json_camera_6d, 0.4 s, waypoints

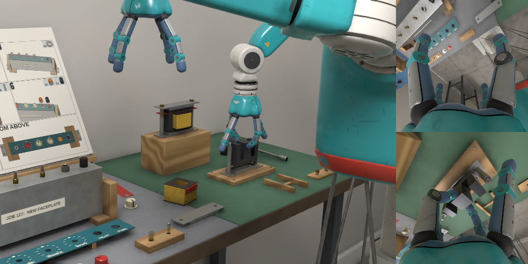R 116 28 1447, -1 97 26, 72 19 -66, 21, tips 0 -19 122, 84 0 118, 0 16 122, -85 0 118. L -90 -121 983, -3 97 25, 53 -20 82, 126, tips 0 73 123, 73 0 123, 0 -73 123, -73 0 123. Base. Camera 1324, 3 -97 -25
{"right": {"position": [0.116, 0.028, 1.447], "rotation": [0.689, -0.181, 0.702, 0.725, 0.188, -0.663], "gripper": 0.021, "thumb": [0.000, -0.019, 0.122], "index": [0.084, 0.000, 0.118], "middle": [0.000, 0.016, 0.122], "ring": [-0.085, 0.000, 0.118]}, "left": {"position": [-0.090, -0.121, 0.983], "rotation": [-0.847, -0.160, 0.506, 0.530, -0.197, 0.825], "gripper": 0.126, "thumb": [0.000, 0.073, 0.123], "index": [0.073, 0.000, 0.123], "middle": [0.000, -0.073, 0.123], "ring": [-0.073, 0.000, 0.123]}, "base": [0.000, 0.000, 0.000]}

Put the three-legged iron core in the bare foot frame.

{"right": {"position": [0.116, 0.042, 1.450], "rotation": [0.689, -0.182, 0.702, 0.725, 0.191, -0.662], "gripper": 0.007, "thumb": [0.000, 0.006, 0.107], "index": [0.085, 0.000, 0.118], "middle": [0.000, -0.018, 0.096], "ring": [-0.086, 0.000, 0.117]}, "left": {"position": [-0.090, -0.121, 0.983], "rotation": [-0.848, -0.161, 0.506, 0.529, -0.197, 0.825], "gripper": 0.126, "thumb": [0.000, 0.073, 0.123], "index": [0.073, 0.000, 0.123], "middle": [0.000, -0.073, 0.123], "ring": [-0.073, 0.000, 0.123]}, "base": [0.000, 0.000, 0.000]}
